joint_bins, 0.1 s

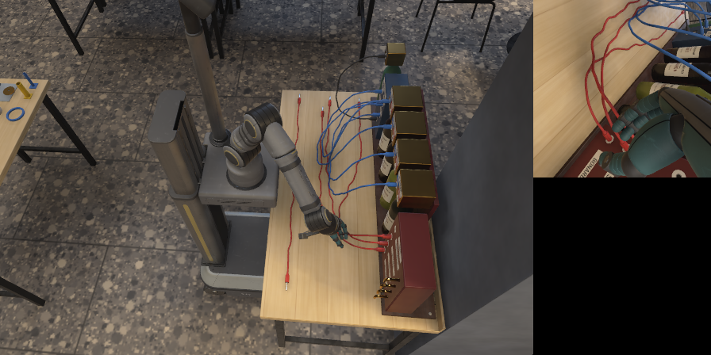R joints 35 20 -14 110 -134 -52 10, 403 -259 225, 42 -40 -82, 20 92 -35, 24, tips 13 21 104, 18 58 105, 4 58 105. Torso joints 577. Base. Camera 270 -793 1476, -9 52 -85, 100 8 -5

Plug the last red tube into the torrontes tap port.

131 126 125 133 132 129 131 77 128 128 128 128 128 128 128 128 128 128 128 128 128
